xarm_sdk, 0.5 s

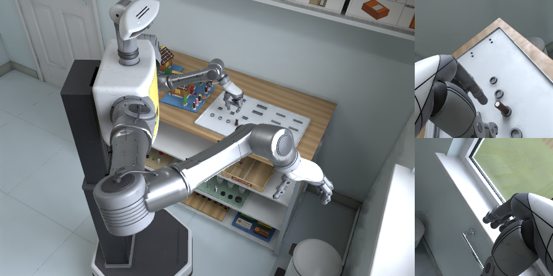R 543 -444 495, 0 0 -100, 100 0 0, 104, tips 9 -10 133, 25 112 135, 7 113 135, -11 113 131. L 470 404 93, 4 -2 -100, -88 48 -4, 17, tips 15 -27 134, 16 -75 136, 7 -47 80, -10 -44 71. Base. Camera 251 -1039 1265, 5 72 -69, 100 -3 4
right.set_servo_cartesian([543.4, -443.6, 495.3, -179.9, 0.0, 90.0])
right.set_gripper_position(850)
right.move_thumb(8.8, -9.9, 133.1)
right.move_index(24.9, 112.3, 134.9)
right.move_middle(6.5, 112.7, 135.3)
right.move_ring(-11.4, 113.1, 131.3)
left.set_servo_cartesian([470.4, 404.2, 93.0, -177.5, -0.1, -118.5])
left.set_gripper_position(143)
left.move_thumb(14.7, -26.9, 134.1)
left.move_index(16.3, -74.5, 135.7)
left.move_middle(7.1, -46.7, 80.1)
left.move_ring(-10.3, -43.8, 71.0)
base.move(0.0, 0.0, 0.0)

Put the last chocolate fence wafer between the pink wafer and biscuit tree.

right.set_servo_cartesian([543.0, -443.8, 495.4, -179.9, 0.0, 90.0])
left.set_servo_cartesian([495.2, 381.7, 70.8, -176.9, 0.0, -121.1])
left.set_gripper_position(146)
left.move_thumb(14.8, -26.5, 134.1)
left.move_index(16.2, -74.2, 135.6)
left.move_middle(7.1, -46.8, 80.3)
left.move_ring(-10.4, -44.0, 70.5)
